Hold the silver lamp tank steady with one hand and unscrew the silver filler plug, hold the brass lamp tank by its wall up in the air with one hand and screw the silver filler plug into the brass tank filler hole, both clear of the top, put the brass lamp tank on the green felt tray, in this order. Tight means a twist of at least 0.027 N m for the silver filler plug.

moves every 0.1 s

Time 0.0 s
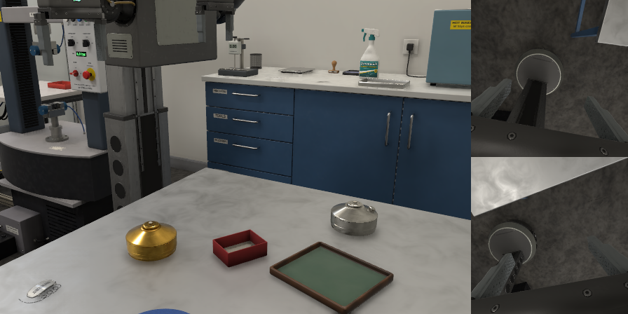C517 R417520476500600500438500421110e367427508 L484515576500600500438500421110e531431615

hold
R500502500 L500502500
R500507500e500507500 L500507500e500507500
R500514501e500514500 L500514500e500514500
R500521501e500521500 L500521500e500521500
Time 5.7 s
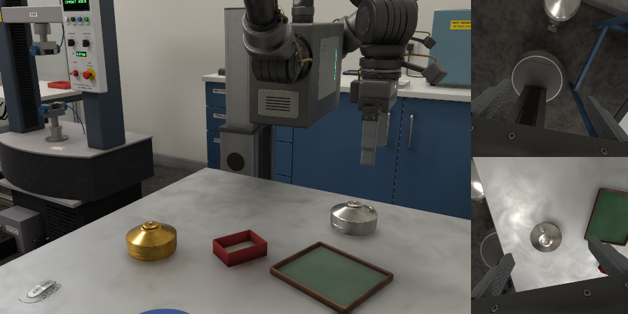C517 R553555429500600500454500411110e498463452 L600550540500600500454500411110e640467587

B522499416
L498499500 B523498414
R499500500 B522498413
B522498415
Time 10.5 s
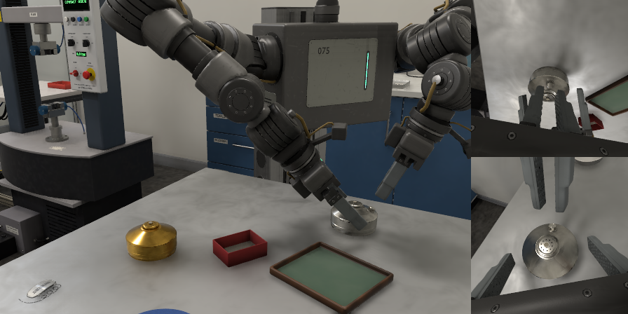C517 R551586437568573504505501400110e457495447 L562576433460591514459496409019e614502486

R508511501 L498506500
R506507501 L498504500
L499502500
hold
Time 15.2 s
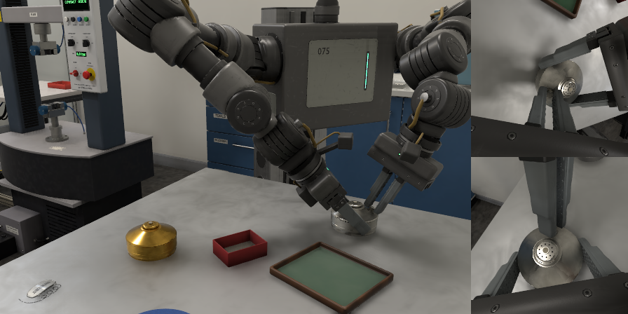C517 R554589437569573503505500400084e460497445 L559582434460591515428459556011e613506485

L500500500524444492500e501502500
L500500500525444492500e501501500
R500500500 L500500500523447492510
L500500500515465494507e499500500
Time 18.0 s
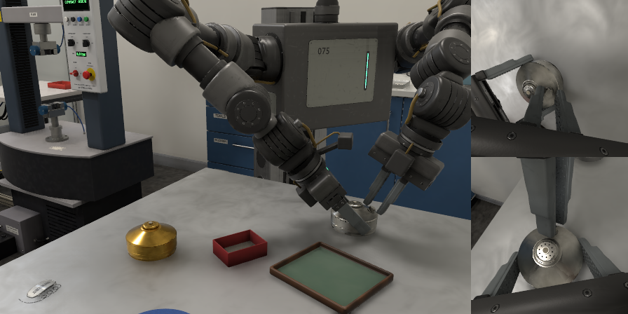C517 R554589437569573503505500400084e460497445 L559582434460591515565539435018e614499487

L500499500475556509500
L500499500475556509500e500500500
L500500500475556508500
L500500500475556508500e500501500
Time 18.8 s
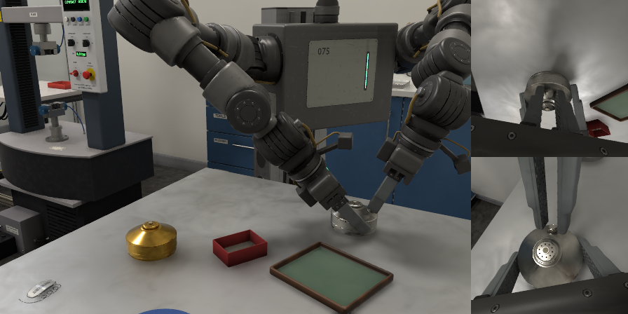C517 R554589437569573503505500400084e460497445 L559582434460591514456495410018e614498487

hold
L500500500
L500501501
L499503501e502504499
Le501506498
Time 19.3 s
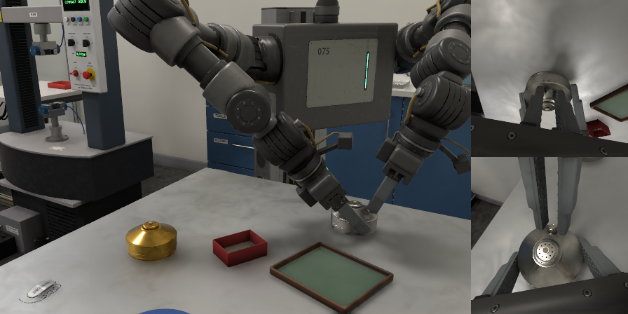C517 R554589437569573503505500400084e460497445 L559582434460591514456495410018e614499487

hold
hold
hold
L500500500500500500482
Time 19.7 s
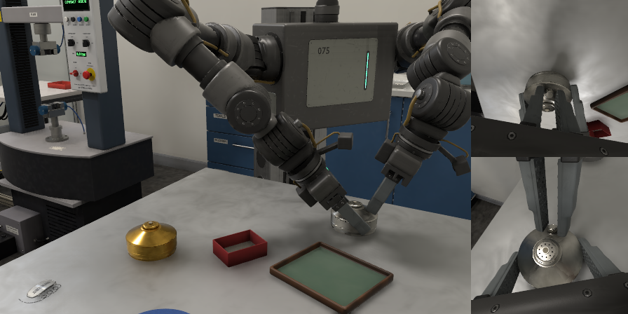C517 R554589437569573503505500400084e460497445 L559583434460591514456495410018e614500486

hold
hold
L500500500
L500500500505489499500
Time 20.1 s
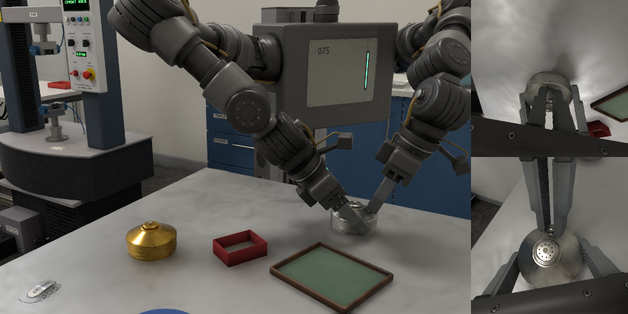C517 R554589437569573503505500400084e460497445 L559583434460591514457496410011e614500486

L500500500513469495500
L500500500520453493500
L500500500524446492500
L500500500524444492500
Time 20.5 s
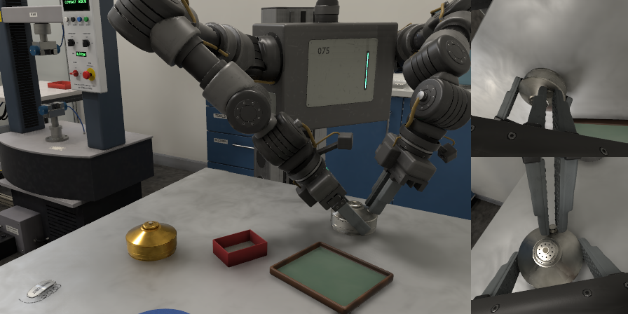C517 R554589437569573503505500400084e460497445 L559583434460590515518523404011e614502486

L500500500524445491500
L500500500524444491500
L500500500524445492500e497505500
L500500500524445492500e500501500
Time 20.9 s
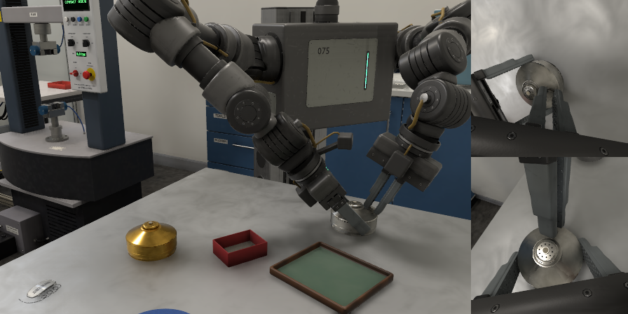C517 R554589437569573503505500400084e460497445 L559583434460591514578542454011e613506485

L500500500524445492500e501500500
L500500500524445492500e501500500
L500500500524445492500e501500500
L500500500525444491500e499499500
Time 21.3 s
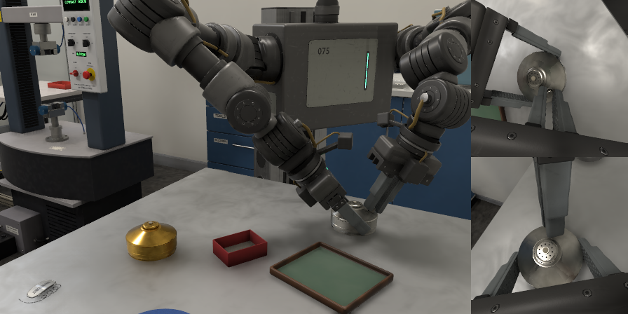C517 R554589437569573503505500400084e460497445 L559583434460591514588534532011e613506485

L500500500525444491500e499499500
L500500500525444491500e499499500
L500500500524444492500e500500501
L500500500524445492500e501500500
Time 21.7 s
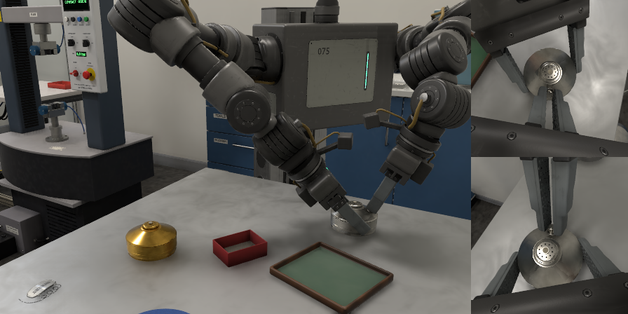C517 R554589437569573503505500400084e460497445 L559583434460591514542504591011e613506485

L500500500524444492500e500499501
L500500500525444491500e499498500
L499500500525444491500e498499500
L499500500525444492500e499501500
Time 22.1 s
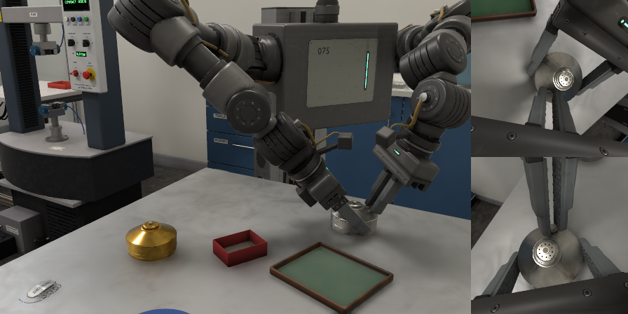C517 R554589437569573503505500400084e460497445 L559583434461591515468471590011e613505485

L499500500524444492500e501501500
L500500500524445492500e501501500
L500499500524444492500e500500501
L500499500524445492500e500501500
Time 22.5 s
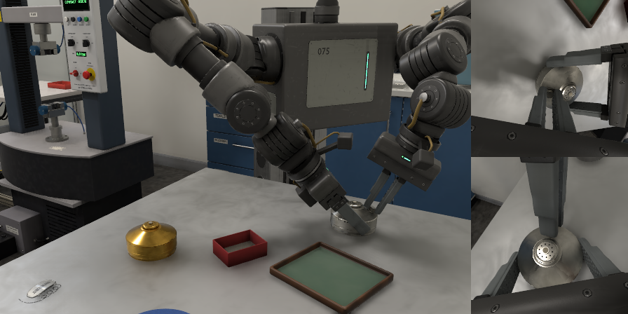C517 R554589437569573503505500400084e460497445 L559583434460591514415458531011e613506485

L500499500524444492500e500499501
R501500501500500500500 L500500500520455494510
L500500500511475496508
hold
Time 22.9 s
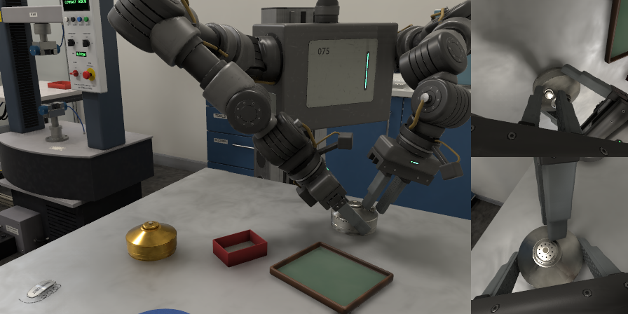C517 R554589437569573503505500400084e460497445 L559583434460591515409464478019e612506485

R500500500 L500500500500499500500
L500499500495511502500
L501499500486531505500
L501499500479548507500
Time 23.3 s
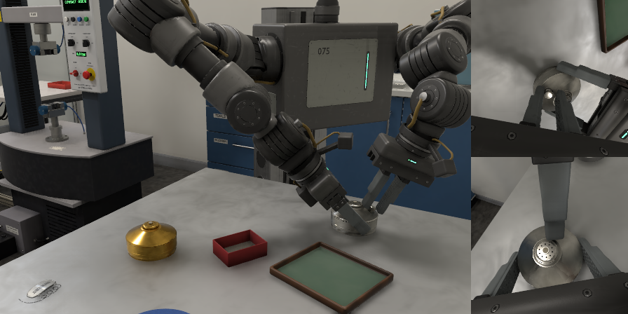C517 R554589437569573503505500400084e460497445 L559582434460591514409459505019e613505485

L501499500476555508500
L500498500476556509500
L500499501476556509500
L501499500475556509500
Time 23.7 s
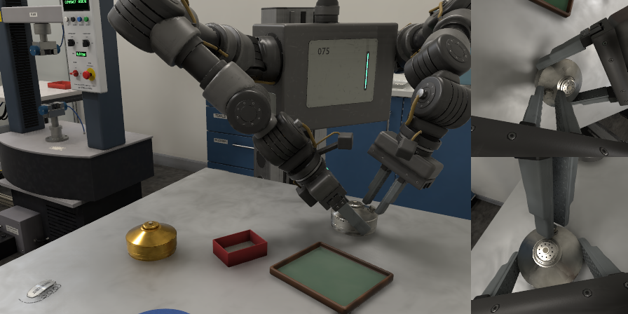C517 R554589437569573503505500400084e460497445 L559582434460591515447464577019e614501486

L501500500475556509500
L501499500475555509500e500496501
L500500500475555508500
L500500500475555508500e500500500
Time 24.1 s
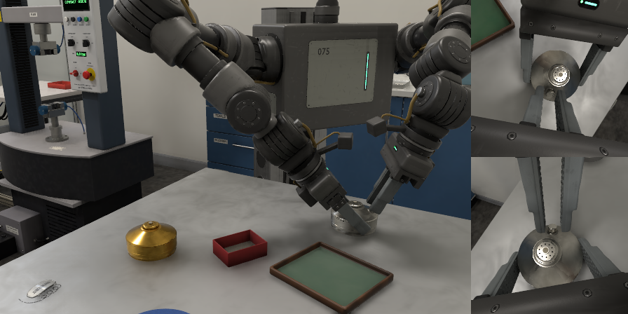C517 R554589437569573503505500400084e460497445 L559582434460591514519493598019e614499487

L500500500476556508500
L499500501476556509500e500502499
L500500501476556509500
L500500500475555509500e503500500
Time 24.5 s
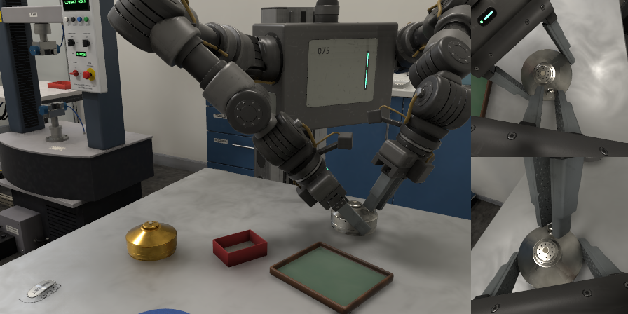C517 R554589437569573503505500400084e460497445 L559582434460591515579526555019e614499487

L501500500475555508500
L500500500475556508500e500501500
L500499500475556508500
L500499500476556509500e501502499
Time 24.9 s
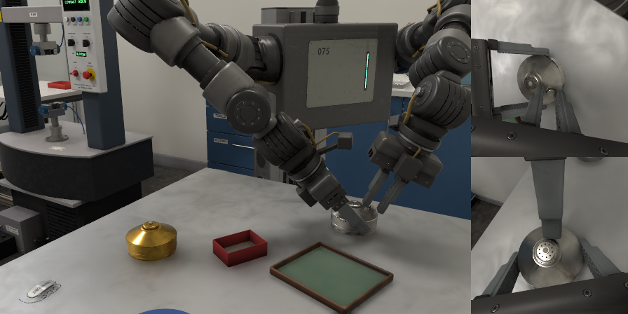C517 R554589437569573503505500400084e460497445 L559582434460591514588542477019e614499487

L501500500476556509500e501502499
L500500500475556509500e501503499
L500500500475556509500
R500500500 L500500501475556508500e500500500
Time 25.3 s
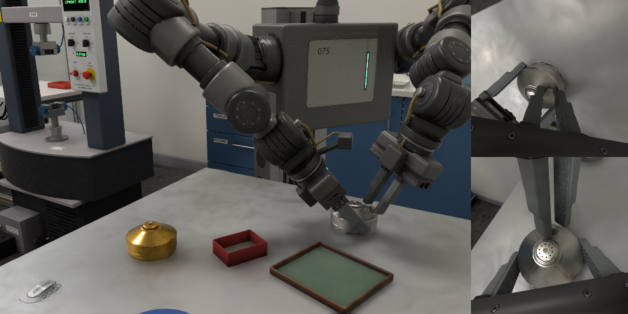C517 R554589437569573503505500400084e460497445 L559582434460591514539531413019e614499487

L501500501475557508500
L500500501475556509500e500502499
L501500500476556509500
L500500500481544507500e500501500
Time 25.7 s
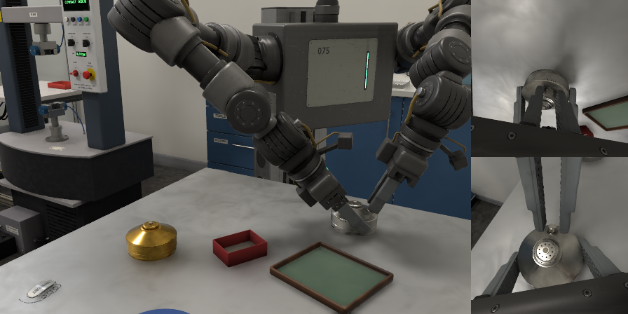C517 R554589437569573503505500400084e460497445 L559582434460590514466500406019e615499487

L500500500489525503500
L499500500496508501500
hold
hold
L501501501
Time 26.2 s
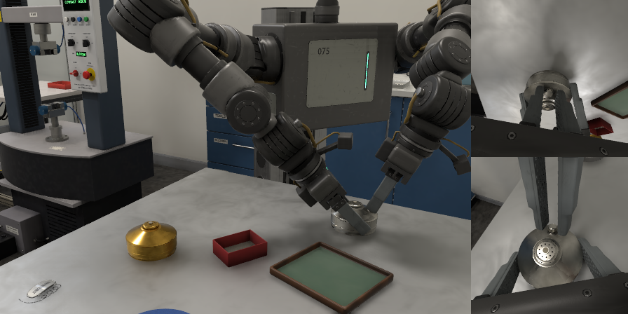C517 R554589437569573503505500400084e460497445 L559582434460591514453493412019e614499487

L500503501500500500482
hold
hold
hold
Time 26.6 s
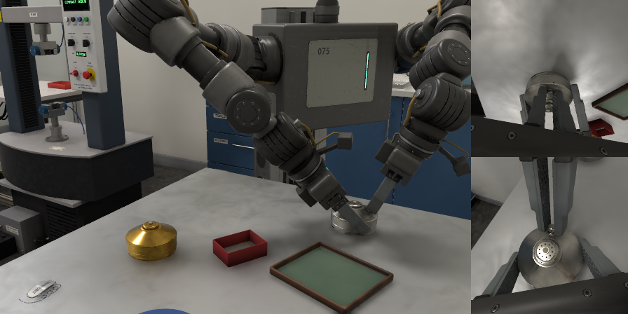C517 R554589437569573503505500400084e460497445 L559583434460591514453493412011e614499487

hold
hold
L500500500502497500500
L500500500509479497500
L500500500518460494500
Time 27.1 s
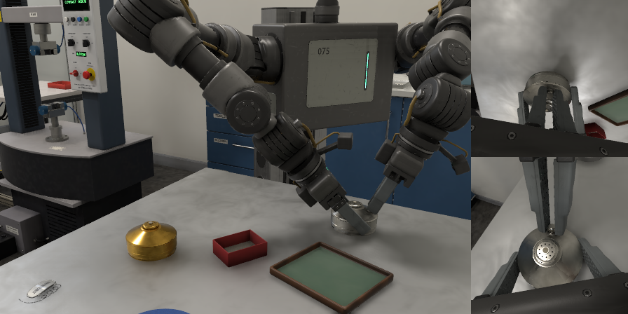C517 R554589437569573503505500400084e459497445 L559583434460591514469501405011e614499487

L500500500523448492500
L500500500524445492500
L500500500524445491500
L501500500524444491500e495515497
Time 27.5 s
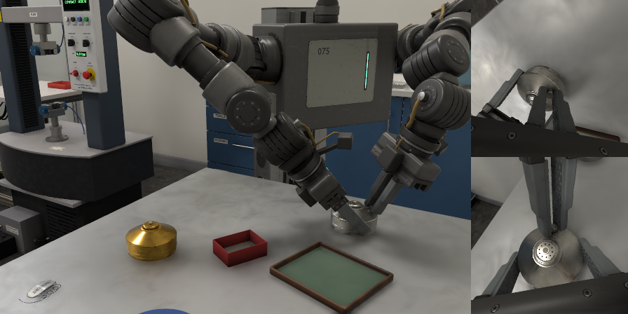C517 R554589437569573503505500400084e459497445 L559583434460591514541532414011e614503486

L500499500525444491500
L500500500524444492500e497508499
L500500500524445492500e500501500
L500500500524445492500e503498500
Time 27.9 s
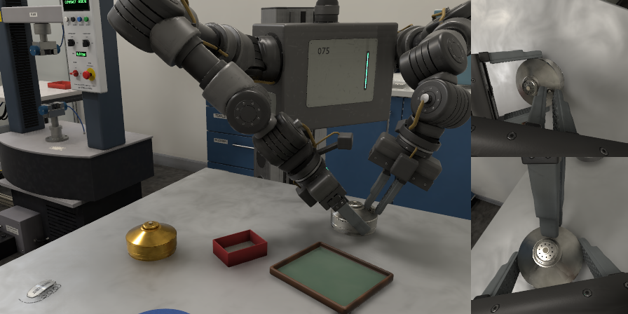C517 R554589437569573503505500400084e460497445 L559583434460591514588542479011e613507485

L501500500525445491500e500499499
L500500500525444491500e500499500
L500500500525444491500e499500500
L500500500524444491500e500500500
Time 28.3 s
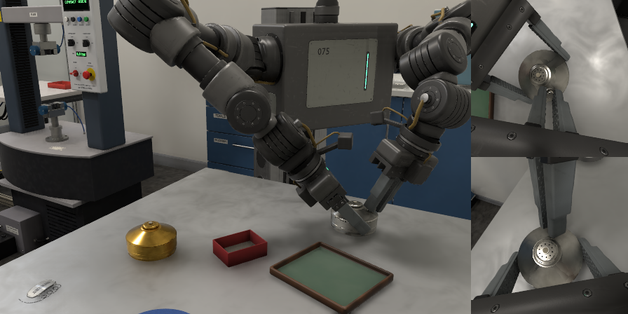C517 R554589437569573503505500400084e460497445 L559583434460591515578525557011e613506485

L500500500524444491500e500500500
L500500500524444491500e502500499
L500500500525444492500e500500500
L500499500525445492500e499500500
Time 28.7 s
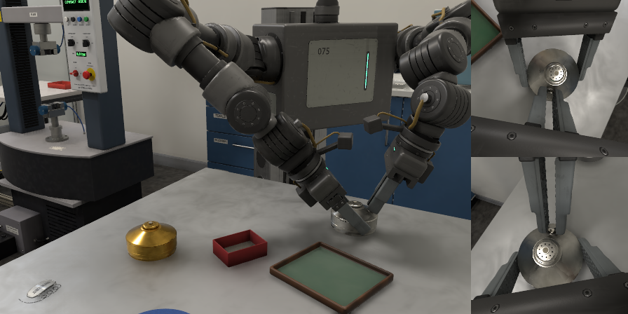C517 R554589437569573503505500400084e460497445 L559583434460591514518492598011e613506485

L500499500525444491500e499500499
L500499500524444491500e500500500
L500499500524444491500e500499500
L501500501524445492500e501499501
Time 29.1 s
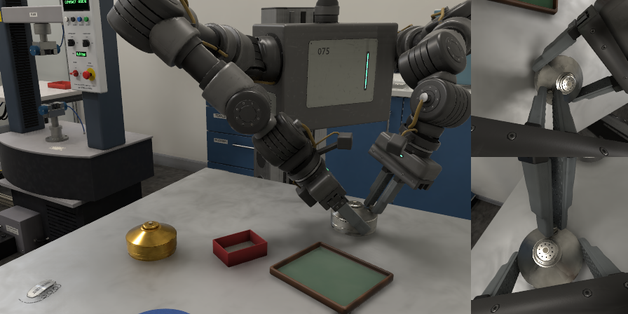C517 R554589437569572503505500400084e459497445 L559583434461591514445464576011e613506485

L501500501524445492500e501501500
L501499500524445492500e501500500
L500499500525445492500e499500500
L500499500523448492510e500499500
